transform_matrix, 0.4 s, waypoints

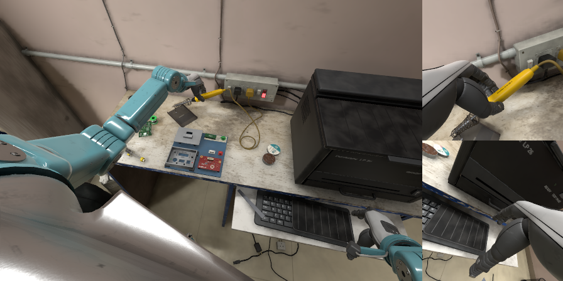R 412 -232 68, 0 0 -100, 100 0 0, 96, tips 15 -12 123, 21 106 124, 4 106 125. L 628 386 108, 27 -34 -90, -87 -49 -8, 19, tips 14 -28 124, 21 -61 125, 4 -63 125. Base. Head 31 53. Camera 124 38 626, 51 31 -80, 52 -85 0
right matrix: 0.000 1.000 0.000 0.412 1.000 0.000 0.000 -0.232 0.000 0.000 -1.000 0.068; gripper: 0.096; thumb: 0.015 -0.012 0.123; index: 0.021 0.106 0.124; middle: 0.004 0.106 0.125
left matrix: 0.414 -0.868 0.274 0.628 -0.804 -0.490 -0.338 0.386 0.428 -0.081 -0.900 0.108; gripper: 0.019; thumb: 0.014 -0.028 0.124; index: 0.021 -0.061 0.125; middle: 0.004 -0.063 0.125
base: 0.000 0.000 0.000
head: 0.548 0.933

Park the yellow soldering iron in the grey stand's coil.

left matrix: 0.414 -0.868 0.275 0.619 -0.803 -0.491 -0.338 0.406 0.428 -0.081 -0.900 0.097; gripper: 0.004; thumb: 0.015 -0.045 0.119; index: 0.020 -0.051 0.122; middle: 0.004 -0.058 0.124
